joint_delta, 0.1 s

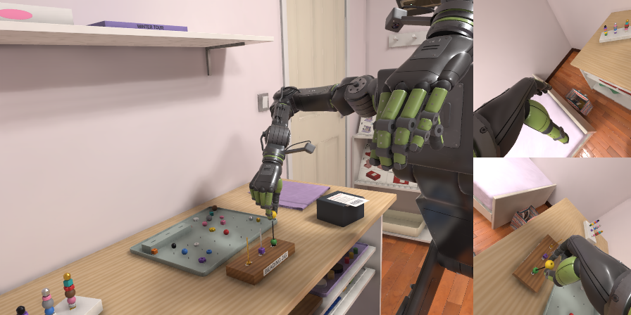R joints 43 87 -65 133 58 -41 25, 358 -276 127, 0 0 -100, 86 51 0, 7, tips 15 31 124, 15 63 125, 7 44 64, -10 42 58, -21 41 52. L joints 81 42 -41 105 60 -110 43, 509 228 403, 0 0 -100, -100 0 0, 96, tips 15 12 123, 21 -106 124, 4 -106 125, -13 -107 122, -28 -104 102. Torso joints 442. Base. Camera 934 502 511, -51 -83 -22, -84 53 -7

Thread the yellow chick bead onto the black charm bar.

R494496496499482501509493t501507498i501493499m500500500r501499500l500500500 B500500500
